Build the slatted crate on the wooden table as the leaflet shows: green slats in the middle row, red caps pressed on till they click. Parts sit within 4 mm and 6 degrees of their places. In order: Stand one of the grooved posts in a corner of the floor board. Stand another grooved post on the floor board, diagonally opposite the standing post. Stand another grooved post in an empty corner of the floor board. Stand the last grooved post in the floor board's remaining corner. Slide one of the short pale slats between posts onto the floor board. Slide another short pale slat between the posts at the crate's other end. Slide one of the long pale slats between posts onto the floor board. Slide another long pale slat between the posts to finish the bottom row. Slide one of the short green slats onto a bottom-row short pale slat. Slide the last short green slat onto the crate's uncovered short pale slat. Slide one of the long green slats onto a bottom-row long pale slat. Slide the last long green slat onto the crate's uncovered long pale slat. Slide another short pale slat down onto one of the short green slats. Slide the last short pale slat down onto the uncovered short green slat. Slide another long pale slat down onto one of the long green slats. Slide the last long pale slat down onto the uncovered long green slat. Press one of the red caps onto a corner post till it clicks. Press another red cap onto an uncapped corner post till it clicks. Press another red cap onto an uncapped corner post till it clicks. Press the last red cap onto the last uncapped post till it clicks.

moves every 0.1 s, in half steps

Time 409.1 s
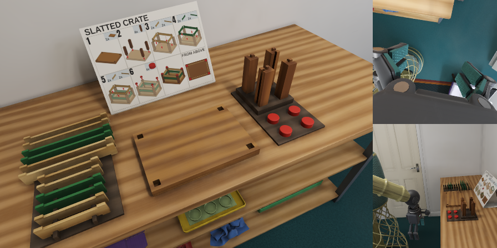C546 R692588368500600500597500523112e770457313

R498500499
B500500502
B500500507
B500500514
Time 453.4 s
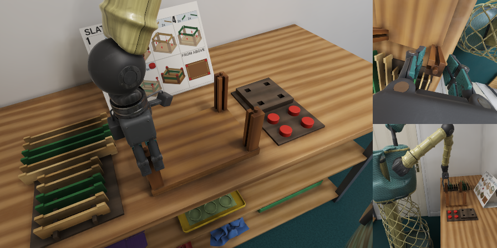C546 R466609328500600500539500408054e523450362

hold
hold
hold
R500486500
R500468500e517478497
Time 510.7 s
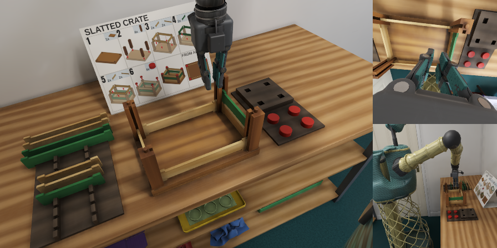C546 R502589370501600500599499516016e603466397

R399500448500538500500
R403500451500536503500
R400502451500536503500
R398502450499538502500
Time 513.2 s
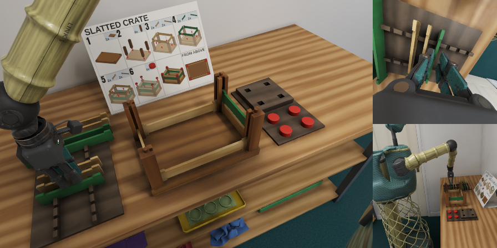C546 R414623327500600501538501408016e500489362

R499510502
R499522502
R500534500
R500540500
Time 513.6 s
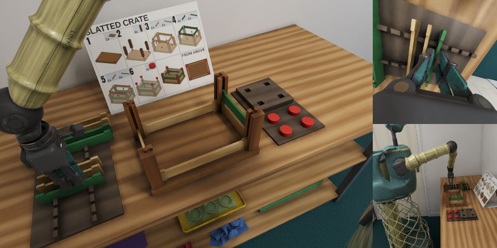C546 R413627327500600501538501408016e499492361

R501534498
R500522500
R500510500
hold
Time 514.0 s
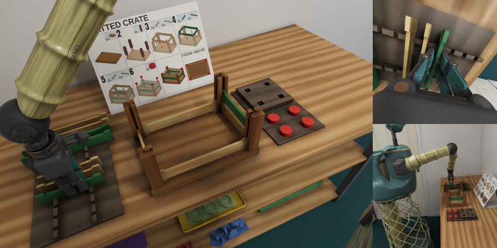C546 R413633327500600501538501408016e498496361

hold
R500500500500500500484
hold
hold
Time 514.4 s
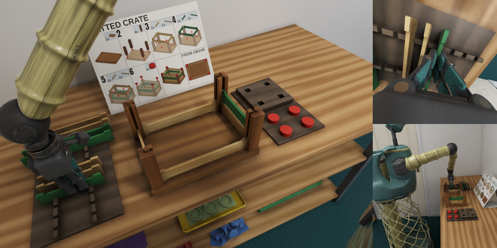C546 R413633327500600501538501408006e498496361

hold
hold
hold
R500486500
R500468500
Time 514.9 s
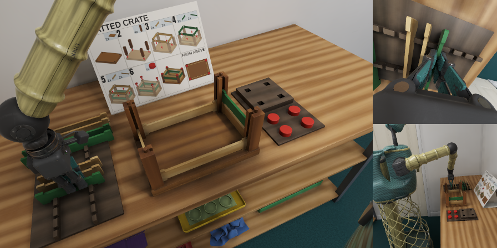C546 R413631327500600501538501408006e498495361

R500440500e512456501
R500420500500498500500
R501422498500484500500
R503436500498470499500
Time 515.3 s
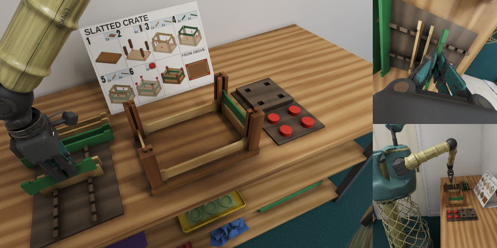C546 R414615327499600501546501411006e502485362

R503442502498464499500
R504444505500462500500
R509444504501462498500
R514444508501464498500
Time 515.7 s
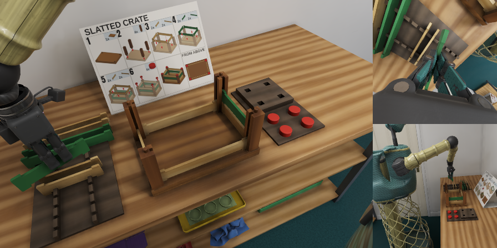C546 R415603328500600501570501428006e508480366

R521448512500464500500e533472519
R527452517498462499500e538472522
R533460519498462499500e542480527
R537466524500464500500e546486532
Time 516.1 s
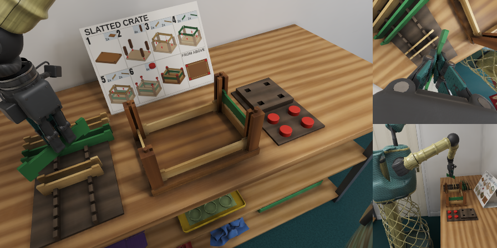C546 R422593332499600500587501451006e516474371

R543476526500464500500e547490533
R546484528501462498500
R548494529501462498500
R550498530500464500500
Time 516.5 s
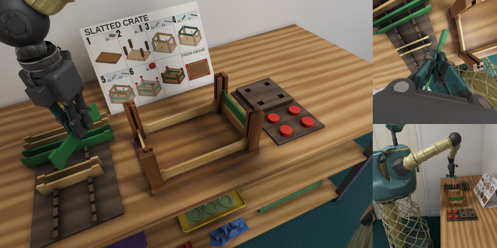C546 R432590338499600501598501478006e527472379

R551500529498464499500
R550500530500462497500
R548502529501462498500
R549504527500464500500
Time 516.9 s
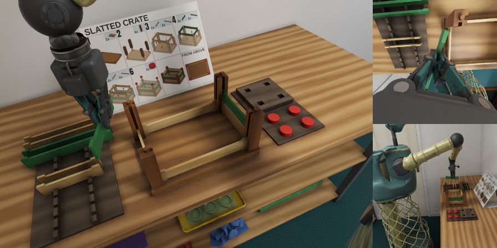C546 R443590345499600501600501507006e538473386

R549502527500464500500
R548502529501464498500
R542502524501468498500
R533502519500474500500
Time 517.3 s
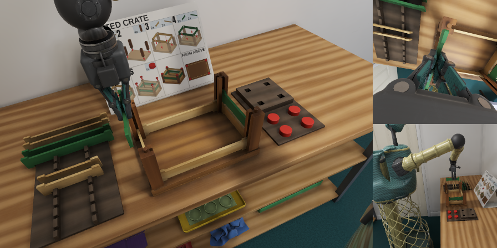C546 R453591350499600500595500532006e549475392

R522500513500482500500
R513500509501490498500
hold
hold
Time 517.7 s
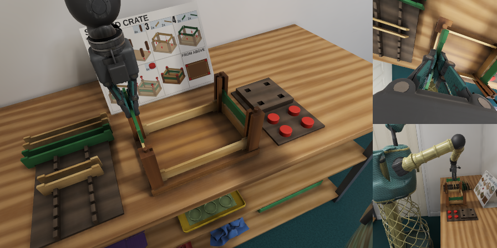C546 R456591352500600501592500538006e553475393

hold
hold
hold
R500508500
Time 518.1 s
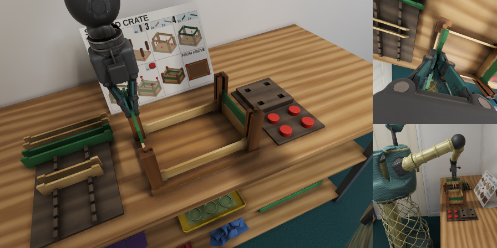C546 R456591352500600501592500538006e553475393

R500516500
R500522500
R500522500
R501520498
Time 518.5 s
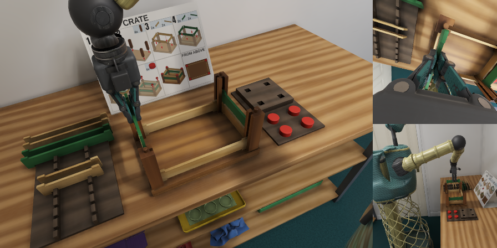C546 R456596352500600501592500538006e551477394

R500514500
R500508500
hold
hold
hold
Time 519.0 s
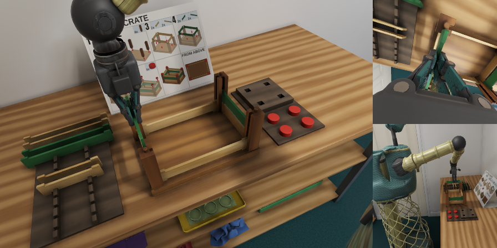C546 R456598352500600501592500538006e551478394

R500510500
R500526500
R498550499
R498566499
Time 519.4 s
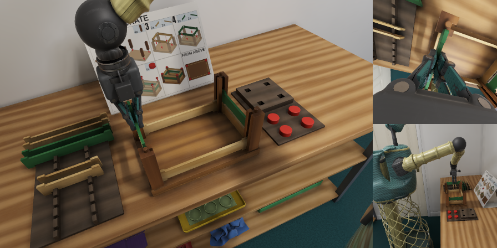C546 R456604352500600501592499538006e549482394

R500566500
R501558498
R501540498
R500524500
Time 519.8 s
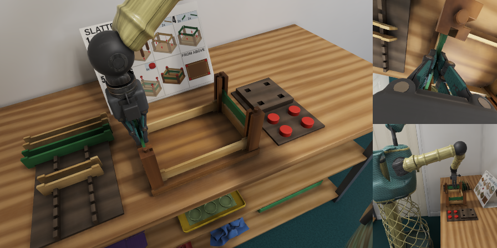C546 R456616352500600501592499538006e545489394

R500510500
R500502500500500500510
hold
hold
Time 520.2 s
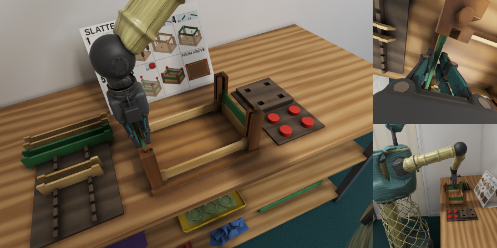C546 R456618352500600501592500538016e545490395

hold
hold
hold
R498488499
R498470499
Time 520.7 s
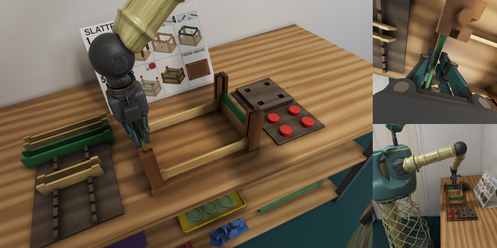C546 R456616352500600501592500538016e545490394

R501442498
R501418498
R500402500
R493402500500502500500
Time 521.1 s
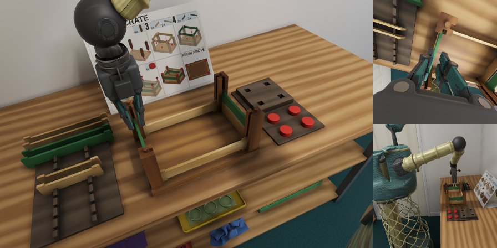C546 R455597352500600501592500538016e550480394

R475428504498516499500
R457460509498530499500
R442486513500536500500
R439496513500538500500
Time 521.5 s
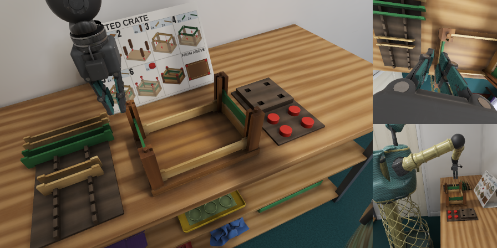C546 R445589354500600501599500517016e547475391

R440500512500538500500
R440500512500538500500
R440502512500538500500
R439502513500536503500
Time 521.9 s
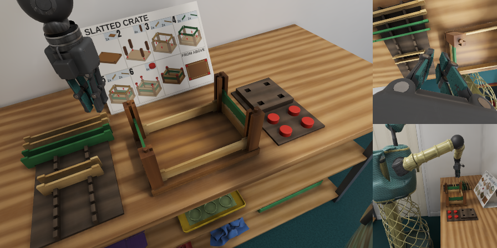C546 R432589357501600500599499487016e537477387

R439500513500536503500
R442502513502538501500e452506474
R444512510500538500500e451510473
R447524509500536500500
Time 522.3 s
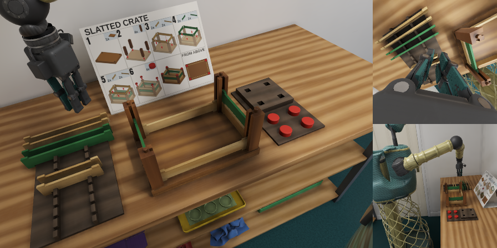C546 R419591360501600500591499459016e527479381

R456538510502536501500
R464546509502536501500
R471552506500538503500
R477556505500538503500
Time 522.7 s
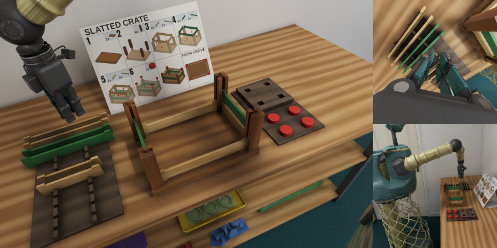C546 R412602362500600500576500435016e518486377

R479558502502536501500
R479556505502536501500
R479556505502536501500
R479554505500536500500
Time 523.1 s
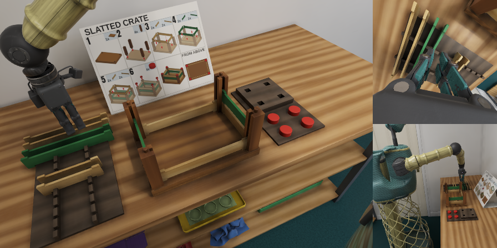C546 R407615363500600501555500416016e511495374

R482548502500532500500
R486538502502526501500
R490526500502518501500
R494516501502510501500
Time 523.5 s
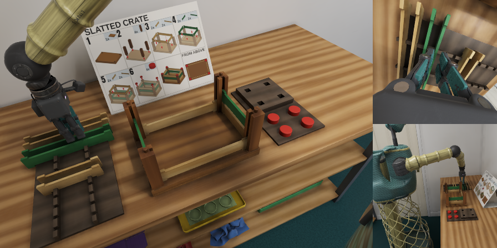C546 R404622363500600501539501408016e506501371

hold
hold
hold
R500500500
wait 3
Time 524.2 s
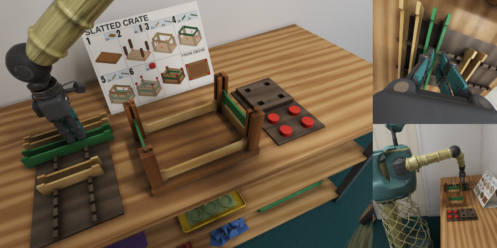C546 R404623363500600501539501408016e506502371

R501508498
R501520498e492508494
R500536500
R500544500
